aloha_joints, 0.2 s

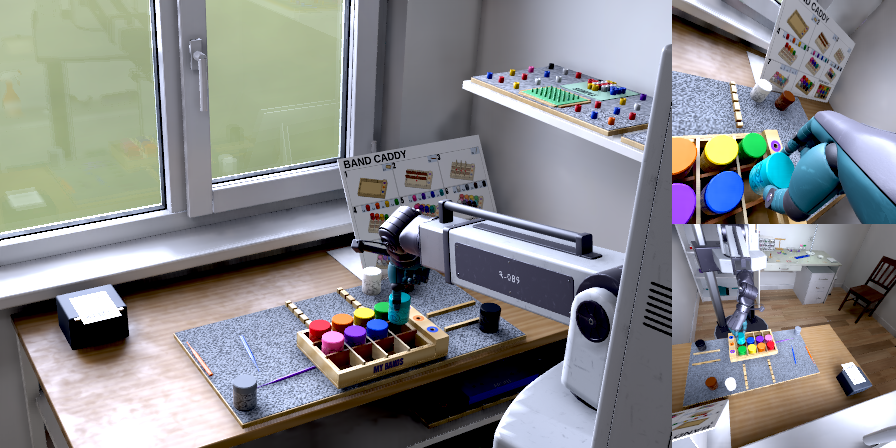R joints 13 78 59 -32 -55 59, 633 -205 122, 0 1 -100, 51 -86 0, 18, tips 15 19 122, 16 72 123, 7 32 71, -8 28 65, -17 31 57. Torso joints 691. Base. Camera -386 1012 1000, 64 -65 -41, -70 -71 3
[0.226, 1.367, 0.059, -0.552, -0.968, 1.038, 0.19, 0.015, 0.019, 0.122, 0.016, 0.072, 0.123, 0.007, 0.032, 0.071, -0.008, 0.028, 0.065, -0.017, 0.031, 0.057, 0.691, 0.000, 0.000, 0.000]

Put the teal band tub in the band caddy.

[0.227, 1.330, 0.063, -0.566, -0.937, 1.061, 0.03, 0.017, 0.035, 0.119, 0.017, 0.056, 0.120, 0.007, 0.031, 0.071, -0.008, 0.028, 0.064, -0.016, 0.031, 0.058, 0.691, 0.000, 0.000, 0.000]
